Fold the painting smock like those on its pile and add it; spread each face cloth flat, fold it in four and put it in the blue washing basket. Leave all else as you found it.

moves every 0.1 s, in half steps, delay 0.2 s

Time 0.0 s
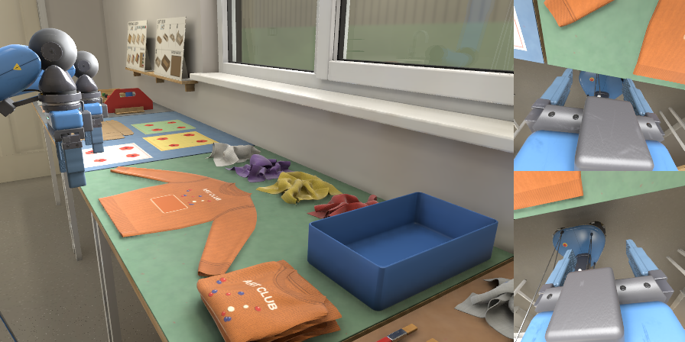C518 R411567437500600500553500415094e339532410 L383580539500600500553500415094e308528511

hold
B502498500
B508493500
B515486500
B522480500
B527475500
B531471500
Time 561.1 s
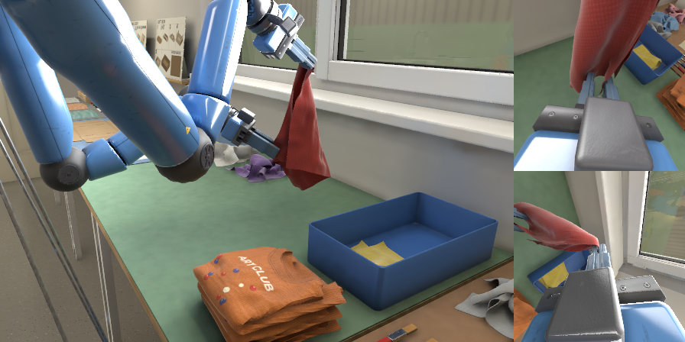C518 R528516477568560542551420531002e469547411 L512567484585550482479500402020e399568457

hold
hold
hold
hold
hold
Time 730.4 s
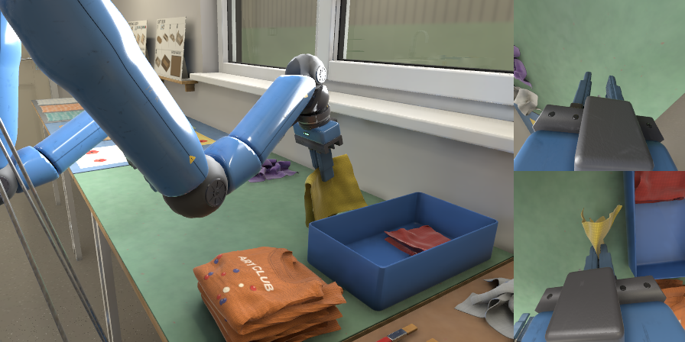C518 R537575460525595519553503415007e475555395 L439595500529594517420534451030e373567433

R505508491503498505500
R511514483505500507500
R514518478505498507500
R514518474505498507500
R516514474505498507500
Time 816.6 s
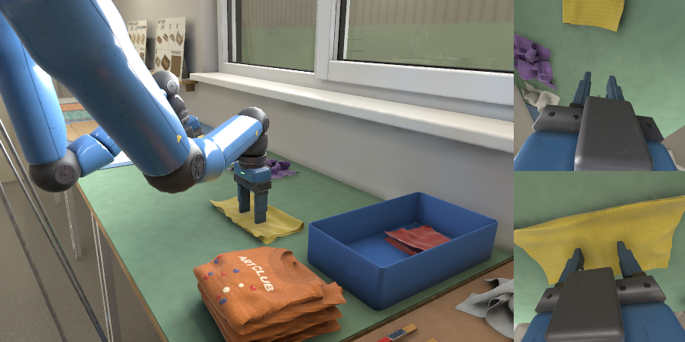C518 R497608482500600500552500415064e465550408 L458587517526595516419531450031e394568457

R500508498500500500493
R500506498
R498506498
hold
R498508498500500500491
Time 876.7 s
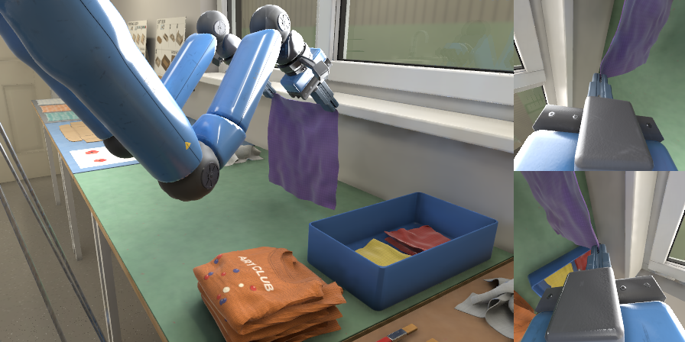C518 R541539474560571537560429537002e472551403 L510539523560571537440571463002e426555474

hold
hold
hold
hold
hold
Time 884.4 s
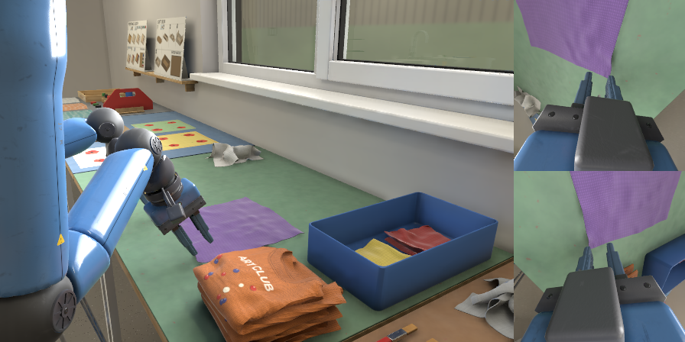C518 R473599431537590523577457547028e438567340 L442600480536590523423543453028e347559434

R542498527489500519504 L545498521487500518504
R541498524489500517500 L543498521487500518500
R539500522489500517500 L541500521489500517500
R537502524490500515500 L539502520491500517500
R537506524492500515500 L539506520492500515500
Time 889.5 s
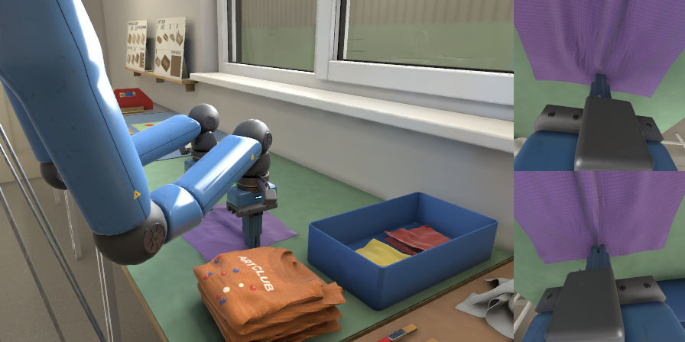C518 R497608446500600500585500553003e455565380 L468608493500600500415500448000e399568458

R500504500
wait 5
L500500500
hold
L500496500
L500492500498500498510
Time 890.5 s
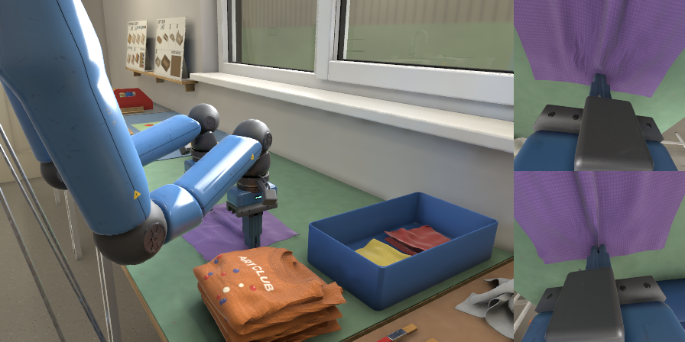C518 R497608446500600500585500553003e455565380 L468608493499600500415500448000e399568458

L500490500
L500490500500500500519
L500490500
L502492500500500500513
L502494500
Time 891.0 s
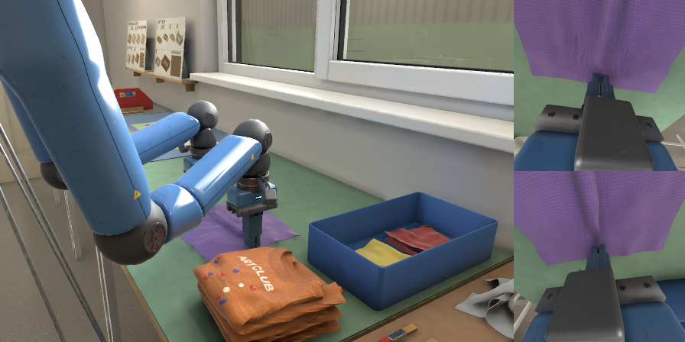C518 R497608446500600500585500553003e455565380 L468606493500600500415500448015e399568458

L500494500
hold
hold
hold
L500504502500500500503
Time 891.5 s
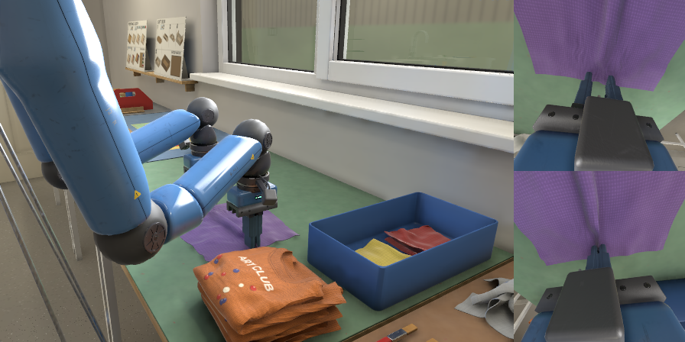C518 R497608446500600500585500553003e455565380 L468604493500600500415500448028e399567458

L500508502500500500504
L498510500
L498512500500500502505
L498510500
L500506500
L500504500
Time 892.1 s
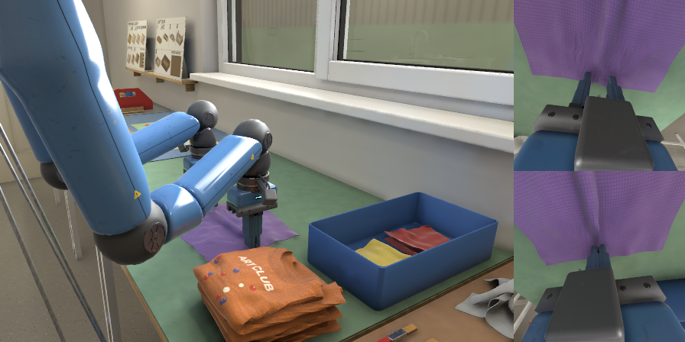C518 R497608446500600500585500553003e455565380 L467606493500600499415499448033e399568458

hold
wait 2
L500502500
hold
L500502500
L500502500500500500496
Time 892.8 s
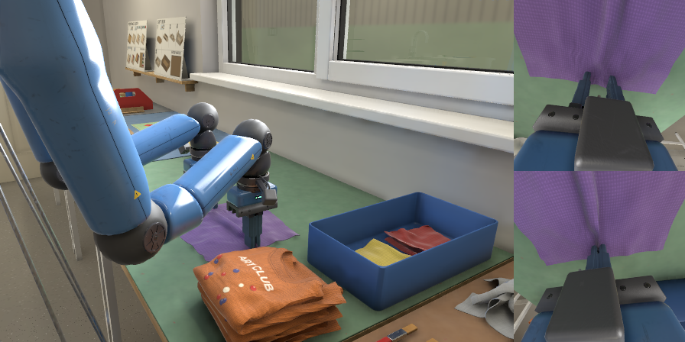C518 R497608446500600500585500553003e455565380 L467608493500600499415499448033e399568458

L500504500
L500502500500500500495
L500502500
L500504500500500500496
L500504500
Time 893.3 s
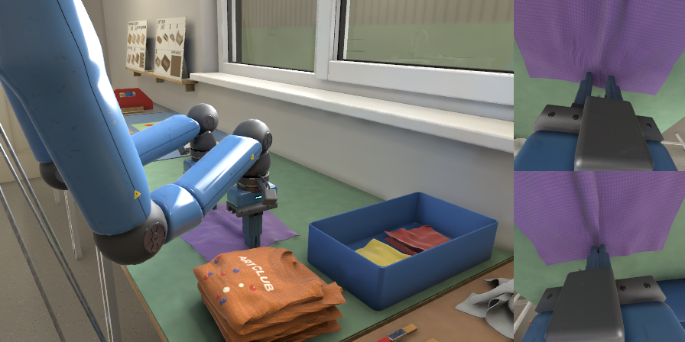C518 R497608446500600500585500553003e455565380 L467608493500600500415499448028e398568458

L500504500500500500495
hold
L500504500500500500495
hold
L500504500500500500495
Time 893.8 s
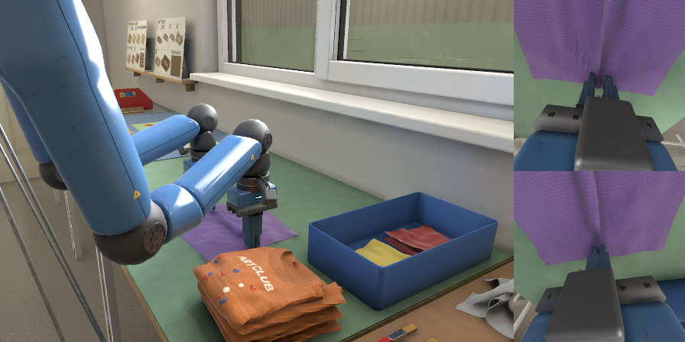C518 R497608446500600500585500553003e455565380 L467608493500600500415500448019e398568458

hold
L500504500500500500497
hold
hold
hold
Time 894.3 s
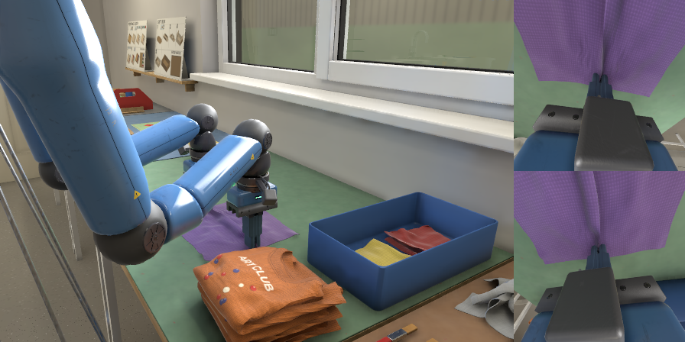C518 R497608446500600500585500553003e455565380 L467608493500600500415500448003e398568458

hold
L500506500
hold
L500504500
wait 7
L500506500
hold
L500504500
hold
hold
hold
hold
hold
hold
L500506500
hold
L500504500
hold
hold
hold
hold
hold
L500506500
hold
L500504500
hold
hold
hold
hold
hold
L500506500
hold
L500504500
hold
hold
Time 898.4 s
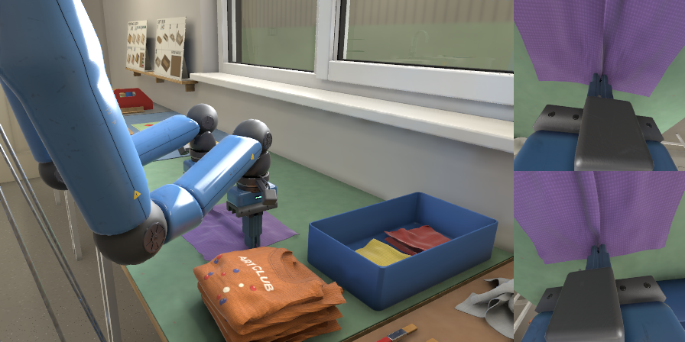C518 R497608446500600500585500553003e455565380 L467608493500600500415500448003e398568458

hold
hold
L500506500
hold
L500504500
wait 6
R500500500502500498500 L500500500
R502494500503500494500 L500494502503500496500
R504484501505500493500 L502484502505500493500
R504474501505500491500 L504474503505500491500
R504470501506500489500 L506470503506498489500
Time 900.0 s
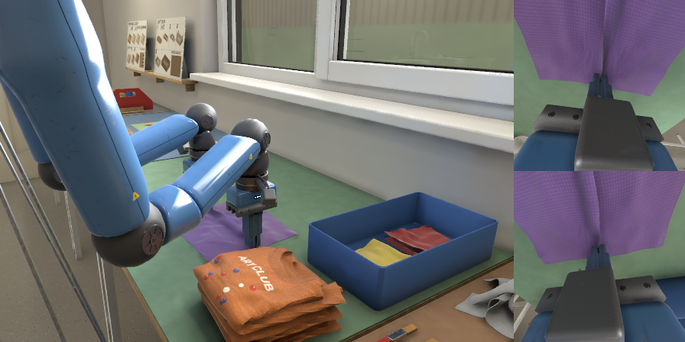C518 R497607446503600501585497553003e454566379 L467607493502600502415502448003e398568457

R506470503508500489500 L505470505506498487500
R509470505508500489500 L507470507508500489500
R511468508508500487500 L509468509508500489500
R512466512508500487500 L514466512508500487500
R514464514508500487500 L516464515508500487500
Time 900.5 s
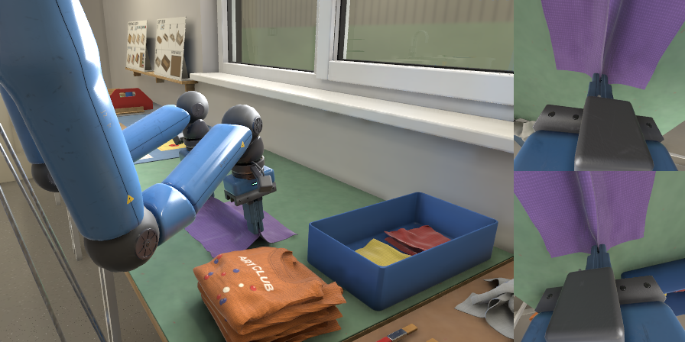C518 R499599447513599508584485552003e452566377 L469599495512599508416515448003e395568456

R518462515508500487500 L518462515508500487500
R520462515508500487500 L518462515508500487500
R518464515508500487500 L518464515508500487500
R518466515508500487500 L518466515508500489500
R516468515506500487500 L516468515508500489500
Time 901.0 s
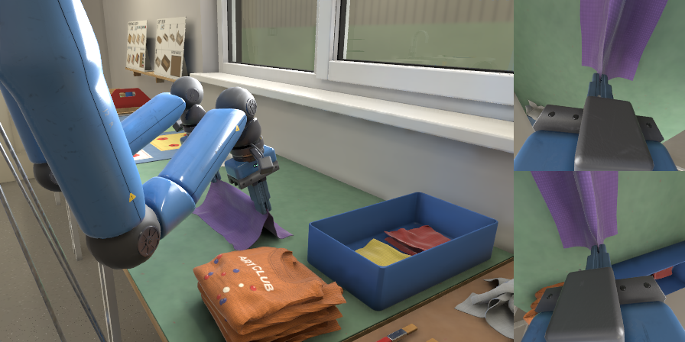C518 R504589451525596516581471550003e452566379 L474589499525596515419529449003e396568457

R514470514506500489500 L516470515506502489500
R516470515508500489500 L516468515506502489500
R516468515508500489500 L516468515508500489500
R516468513506500489500 L516470513508500489500
R514472512505500491500 L516472513506500489500
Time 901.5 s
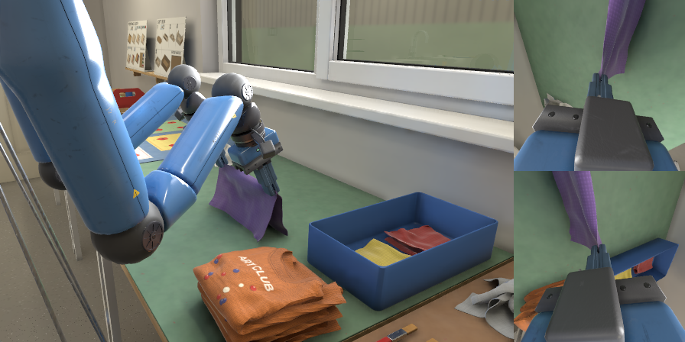C518 R508580455535591522577458548003e453565381 L478580503535591521422541452003e398568458

R513476510505500491500 L514474512505500491500
R513478510505502491500 L511478510505500493500
R509484507505502493500 L507484505505500493500
R504490503505500493500 L506492503505500493500
R500498500505500493500 L502498500503500494500
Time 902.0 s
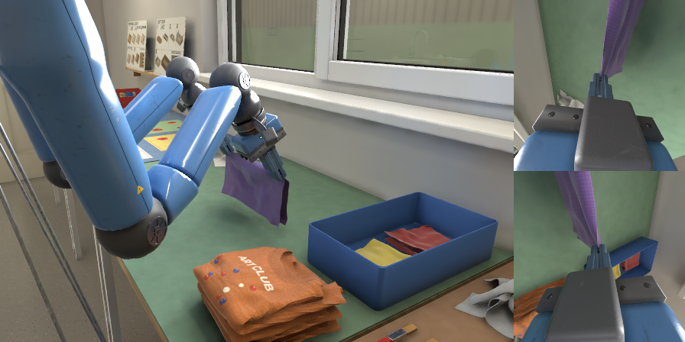C518 R512573458543586526574449545003e454565383 L482573506543587526426550455003e400567459

R498504498503500494500 L496502497503500494500
R494510497503500496500 L494508497503500494500
R491514495503500496500 L491514495503500496500
R489516494503500496500 L489518494503500496500
R487518492503500496500 L487520492503500496500
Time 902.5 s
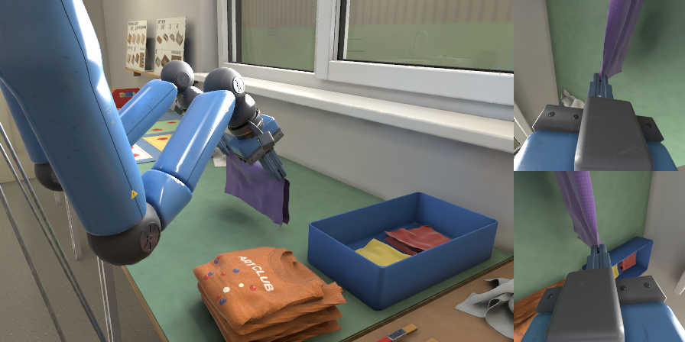C518 R511574458547583529571444543003e452566380 L482574506547583529429555456003e396568457

R487520492503500496500 L487520492503500496500
R485522490503500496500 L485522490503500496500
R483524489503500494500 L483524489503500496500
R480528487503500494500 L479526489503500494500
R476532484505500493500 L476530484505500493500
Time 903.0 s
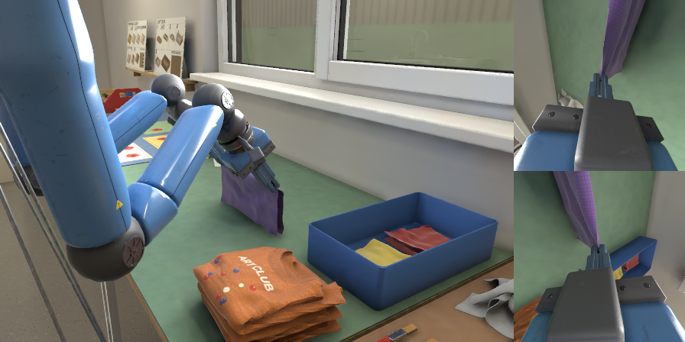C518 R508579456550581531569441542003e448568374 L478580503550581531431559458003e388569452

R470534483505498493500 L471534481505500493500
R469536481503500492500 L469538481505500493500
R467538479503500492500 L467538481503500492500
R469538479503500494500 L467538481503500494500
R469536481 L469536481
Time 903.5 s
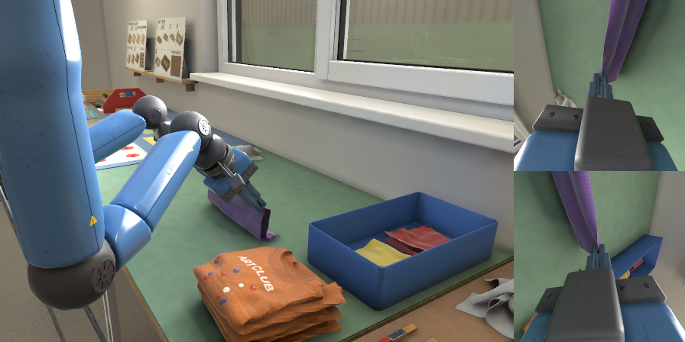C518 R500589451556576534565435540003e442569361 L471589499555576534435565460003e373568445

R469534481502500500500 L469534481
R469532481 L469532481
R469532479 L469532479
R469530481 L469530479
R471526481 L471526481
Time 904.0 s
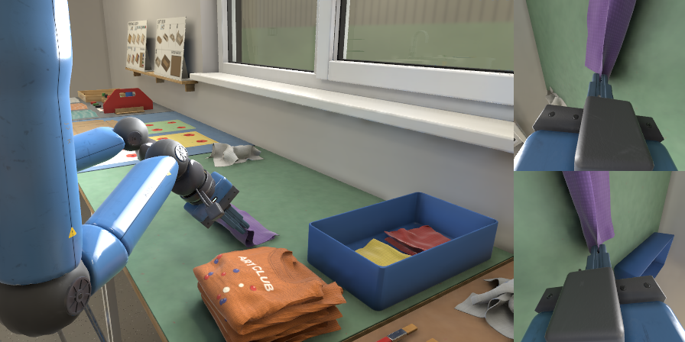C518 R491599446557574535564433539003e438568349 L462599494556575535436566461003e359564438

R472520484 L472520484
R474514484 L474514484
R476510484498500502500 L476510484
R476508484 L476508486498500502500
R478506486497500504500 L478506486497500504500
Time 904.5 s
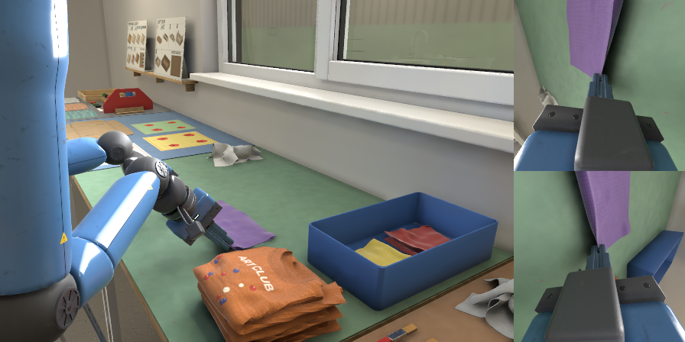C518 R484604441557575535564433539003e438567342 L454605488556575535436566461003e350560434

R483504489 L483506489497500504500
R489504494 L489504492
L494502497500500502500
L498500500
hold
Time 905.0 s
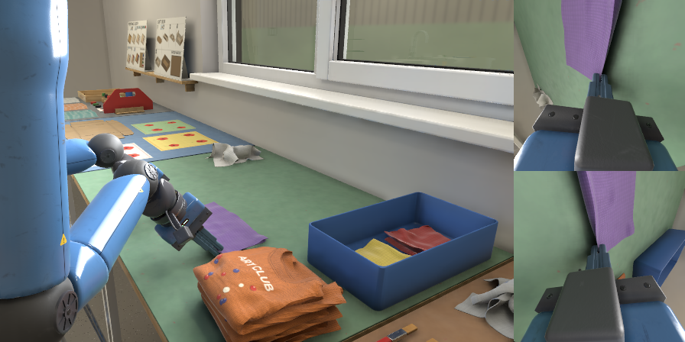C518 R479606438555576534565435540003e439567338 L449606486555577533435564460003e345558432

R500498500
R500498500500500502510 L500500500500500500507
R498498500497500504508 L498498500498500502500
R498498500497500506518 L498496498495500505517
R496496497495500509500 L498496498495500509500
R495494495492500513518 L496496497494500511522
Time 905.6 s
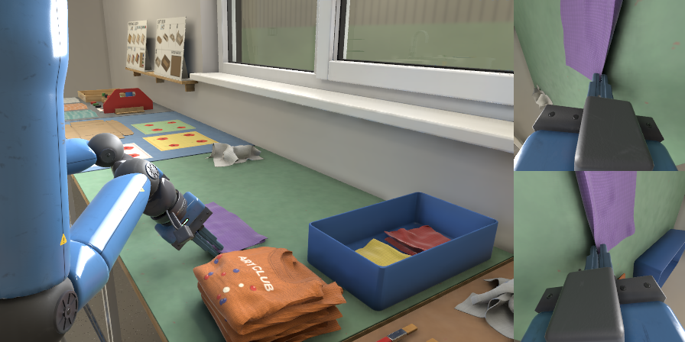C518 R479606438554577533566437540012e439567339 L449606486554578533434563459003e345558432

R495494495492500513500 L492494497492500511500
R493494495492498511500 L487496494492500511500
R485492494495498509500 L485494492495500509500
R481492489497500508500 L481492491497500508500
R483492489497500506500 L481492493497500506500
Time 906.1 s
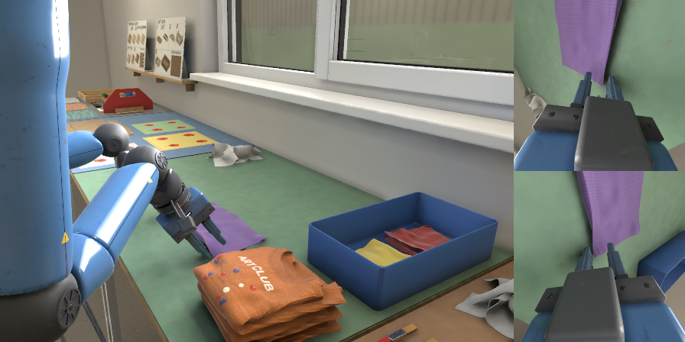C518 R477605437545585528572447545031e438567342 L448605485546584528428554456030e349560433

R485492490495502505500 L483492495497500506500
R490488496497506508500 L488490502495500505500
R495486503498510510500 L493488509495500505500
R497486510500516514500 L494486513497500506500
R496484514503522517500 L491486517497500508500
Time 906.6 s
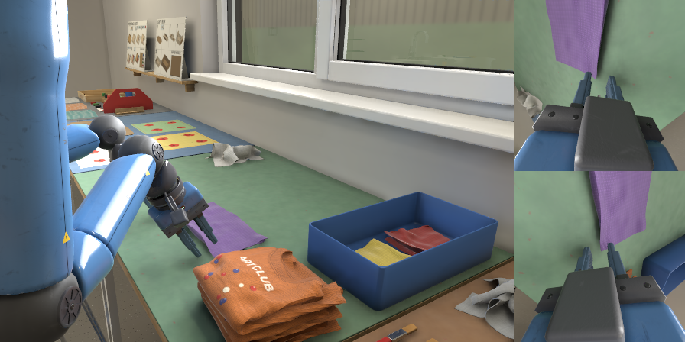C518 R473602434541588525575452545031e439567343 L443603483541587525425549454030e349560432

R494484515505528517500 L491486521497498508500
R494484515505532517500 L491486521497498506500
R493488517503532517500 L491486521497500506500
R493494519504532515506 L489488521497500506500
R497496522504532515500 L491488521497500506500
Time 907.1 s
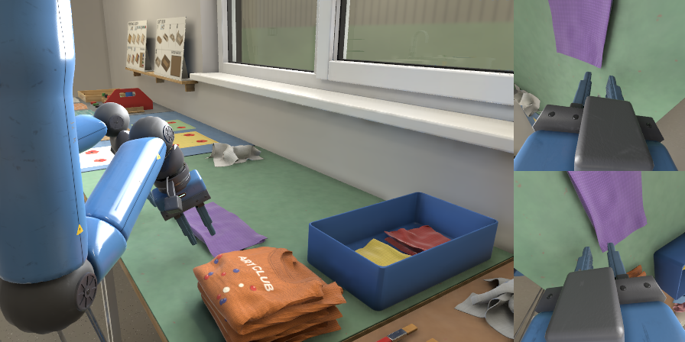C518 R472598438531593520590464524031e440569352 L441598488536591522423542452030e355562431

R498498524504530515512 L491490521497500504500
R502500529504532513500 L492494523497500504500
R503502535504532513518 L496494524497500504500
R506502539502534512500 L502494527497500504500
R508500542502534512506 L504496527497500504500
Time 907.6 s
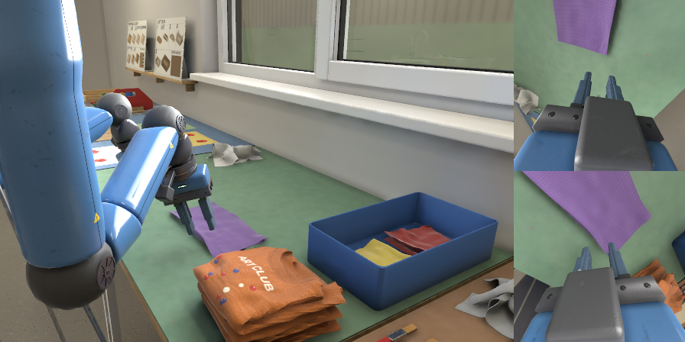C518 R471597444524596515597477494042e442569363 L438596494532593520421537451030e363564431

R508500542502534512500 L503498521
R508502540502534510506 L502498514500500502500
R507502535502534510500 L501498508
R507502531500532510500
R508504528501532508500
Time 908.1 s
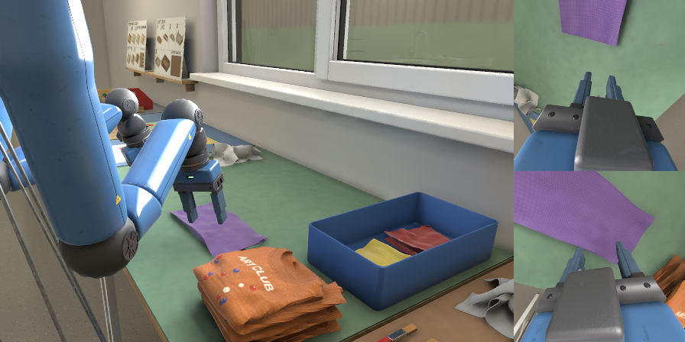C518 R473597456516598510592489462061e445567377 L439595500529594518420534450030e370566435

R506506525501532508505
R506508525499532508500
R504508525499532508503
R505510523499530508500
R505512519499528508500
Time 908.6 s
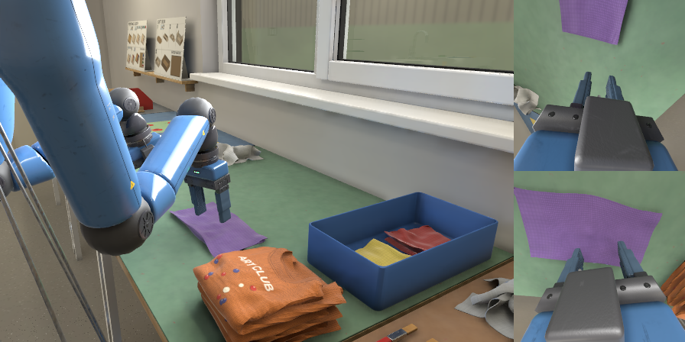C518 R475599463510599506576496435066e449564386 L439595501529594518420534450030e370567435

R504514515499522508500
R502514510499518506500
R503516507499512506500
R501516504497508506503
R499514504497504504500
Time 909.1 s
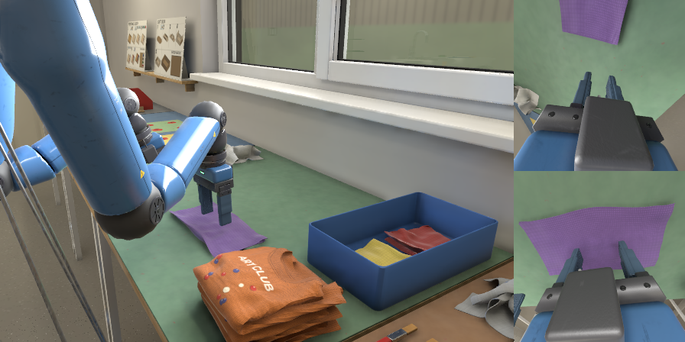C518 R476603468504600502558500419069e451562392 L439595501529594518420534450030e370567435

R500512502499502504500
R500508500
R500502500
hold
hold
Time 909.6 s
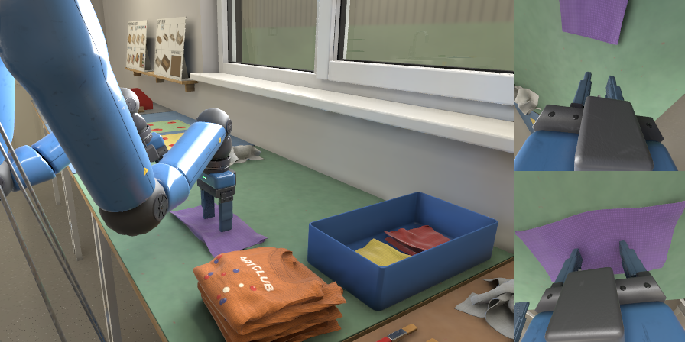C518 R476606469500600501555501416072e452561394 L439595501529594518420534450030e370567435

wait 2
R500502500
R500504500
R500504500
R500504500
R500504500498500500492
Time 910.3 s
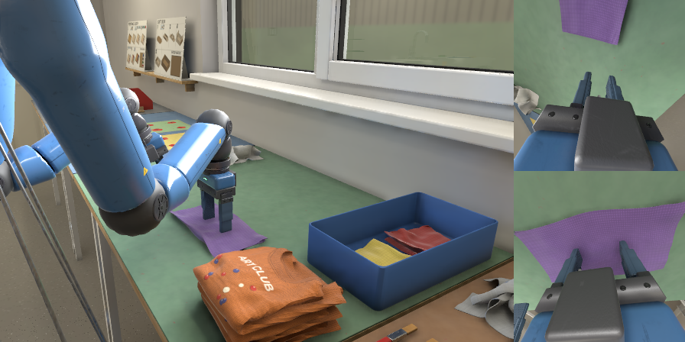C518 R476607469500600501555501416072e452561394 L439595501529594518420534450030e370567435

hold
R500500500500500500500
R500504500500500500490
R500506498
R500510498
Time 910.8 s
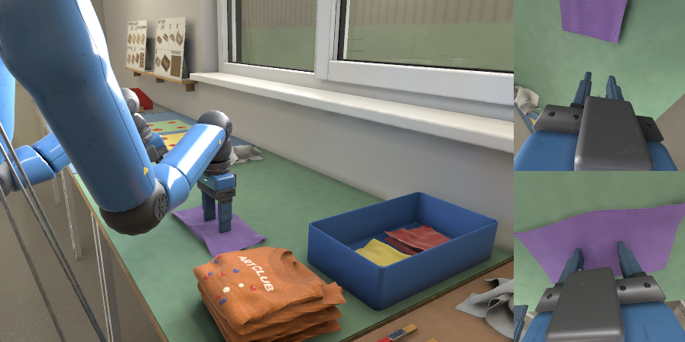C518 R476608469500600500555500416062e452561394 L439595501529594518420534450030e370567435

R500510498500500500493
hold
R500508498
hold
R498508500500500500491
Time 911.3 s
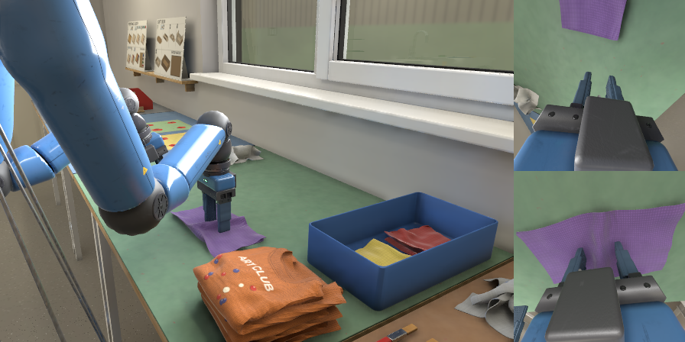C518 R476608469500600501555500416055e452561394 L439595500529594518420534450030e370566435

hold
R500508498
hold
R500508498500500502492
hold
R500508498500500500500
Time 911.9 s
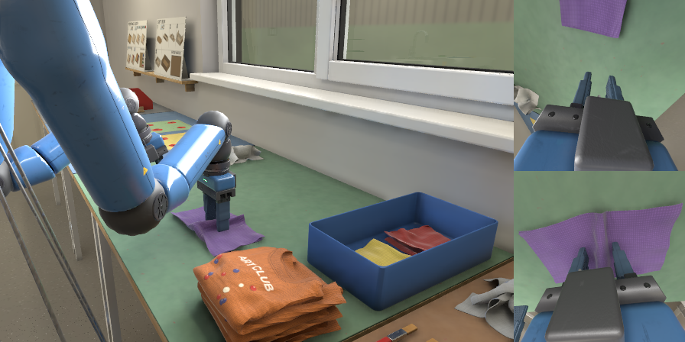C518 R476608470501600501555500416046e452561394 L439595500529594518420534450030e370567435

hold
R500508498500500500492
hold
hold
hold
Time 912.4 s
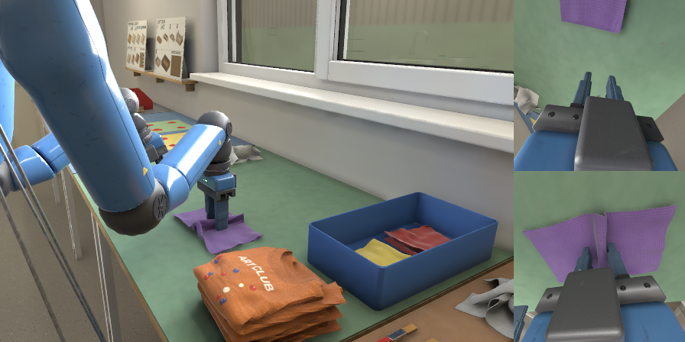C518 R476608469500600501555500416031e452561394 L439595500529594518420534450030e370567435

R498508500500500500492
hold
hold
R500508498
R500508498500500502492
hold
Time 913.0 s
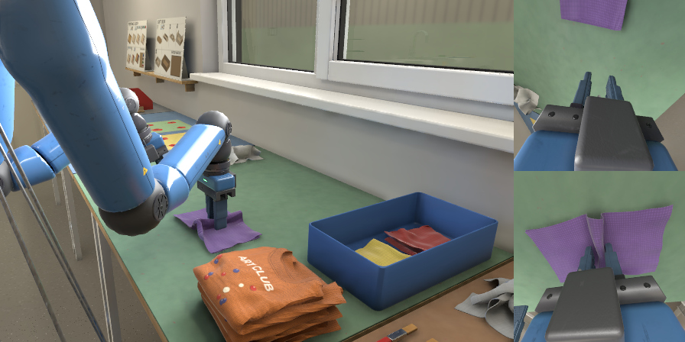C518 R476608470501600501555500416023e452561394 L439595500529594518420534450030e370567435

hold
hold
R500508498498500500492
hold
R500508498
hold
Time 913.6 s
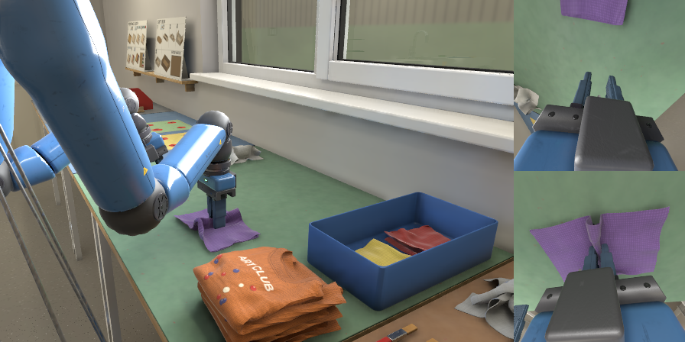C518 R476608470500600501555501416008e452561394 L439595500529594518420534450030e370567435

hold
hold
hold
hold
hold
hold
hold
hold
hold
hold
hold
hold
R500506498
hold
R500508498
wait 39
R500498498500500498500
R500496498501500496500
R502488498503500494500
R502478498503502492495
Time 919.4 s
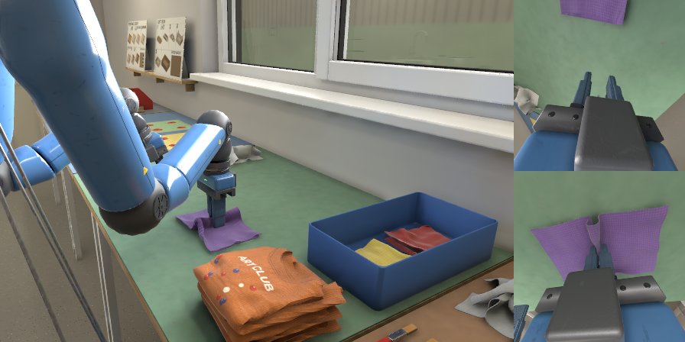C518 R476607470501600501555500416007e452561394 L439595500529594518420534450030e370567435

R502472500503502492500
R502470502505500493500
R504470503505500491500
R504470501505502491500
R506470501505502491500
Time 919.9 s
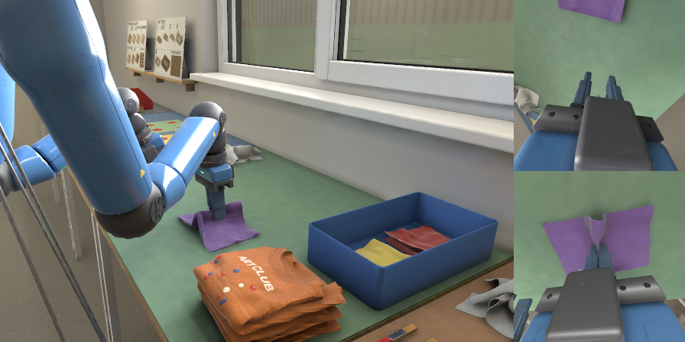C518 R477602469506600504554500416006e451562392 L439595500529594518420534450030e370567435

R506468501508502489500
R506466503508502489500
R508466503505500491500
R512466504505500491500
R514468504505500491500
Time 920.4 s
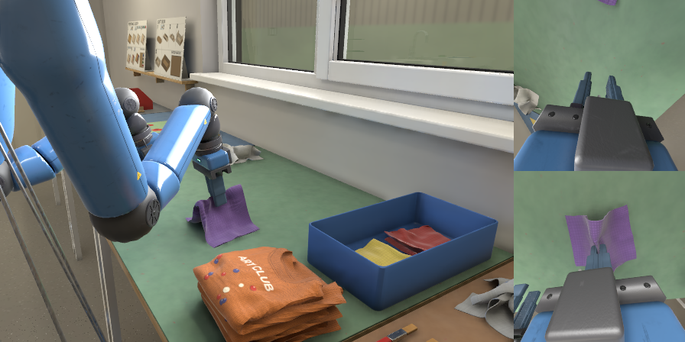C518 R478593470517598510553500415004e449563391 L439595501529594518420534450030e370567435

R517466505505500491500
R520466503505500491500
R522468503505500493500
R524470504503500492500
R526476504503502494500
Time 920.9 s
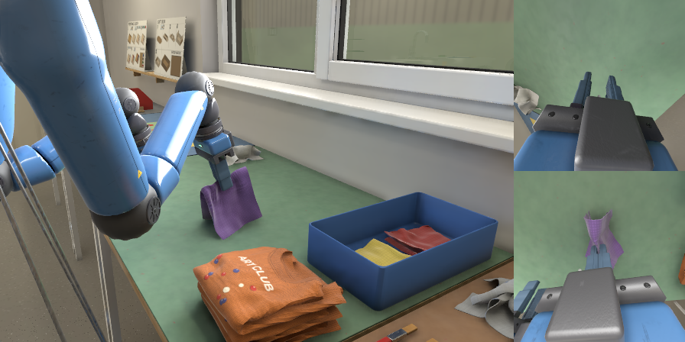C518 R482583471525595516553500415004e450562392 L439595501529594518420534450030e370567435

R528484504
R532490503
R536494500
R541496498500498502500
R545496495499500504500
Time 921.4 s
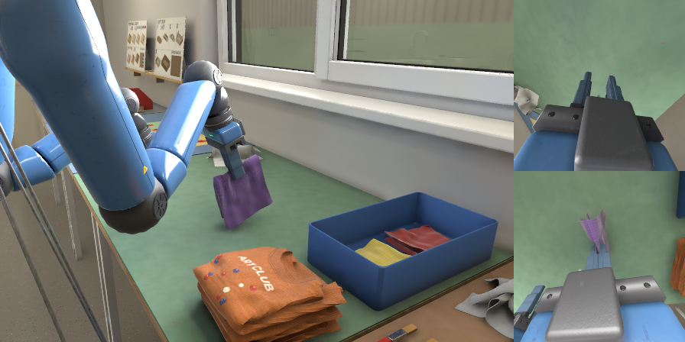C518 R490578472529594517552500415004e452561395 L439595501529594518420534450030e370567435

R550498491497500506500
R554498490497500506500
R556496490497500506500
R557498486497500506500
R555498486499500506500
